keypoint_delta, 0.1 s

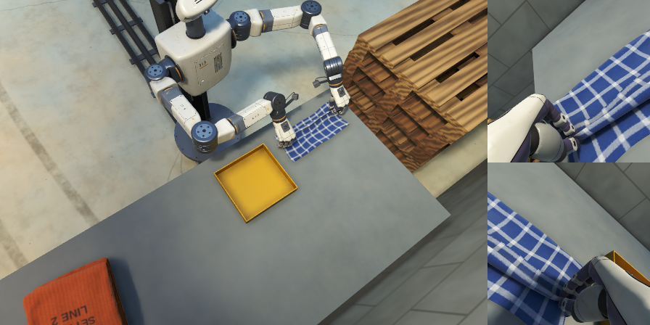R 209 1183 630, -1 100 1, 57 2 -82, 0, tips 15 40 125, 21 53 126, 4 50 126, -13 47 122, -28 49 109. L 445 1183 794, 0 100 1, -56 -1 83, 0, tips 15 -36 125, 20 -50 125, 4 -52 125, -13 -47 122, -28 -49 110. Base. Camera 2006, 2 91 40, 100 -2 0

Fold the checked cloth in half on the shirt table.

R501498498t502519493i499490496m500493496r500500500l500500500 L502498497t502478492i500509496m501505498r500500500l500500500 B500500500
